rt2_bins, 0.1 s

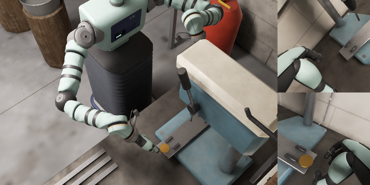R 638 -288 118, -2 44 -90, 100 2 -1, 19, tips 13 17 93, 14 61 92, 5 37 60. L 528 96 236, 0 0 -100, -100 0 0, 81, tips 13 10 103, 18 -89 104, 3 -90 105. Camera 1024 -631 1292, -44 33 -83, 64 77 -3

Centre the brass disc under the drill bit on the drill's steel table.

0 133 131 123 130 128 128 154 128 128 128 128 128 128 128 128 128 128 128 128 128 128 128 0 128 128 128 128 128 128 128 128 128
